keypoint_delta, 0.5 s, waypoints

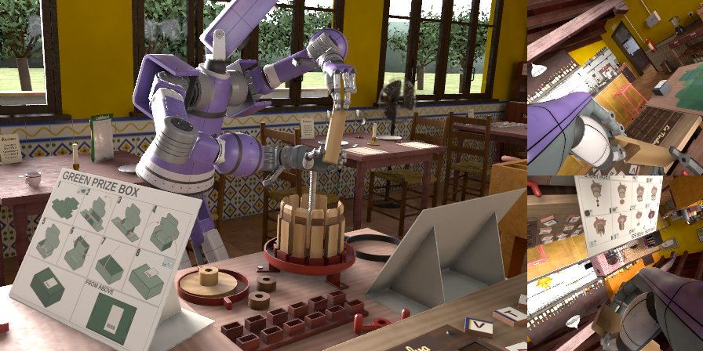R 172 232 1293, 26 -45 -85, 95 26 15, 30, tips 16 23 124, 24 68 125, 7 68 125, -10 37 60. L 197 117 1334, 14 92 -37, -20 39 90, 2, tips 16 -38 124, 27 -55 125, 7 -55 125, -10 -38 60. Base. Camera 616, 1 22 98, 100 -3 0

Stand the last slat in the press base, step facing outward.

R500501501496499500505501501t500498500i500502500m500502500r500500500 L500500500500498496499502504t505460476i492519490m498520488r500502500 B500500500
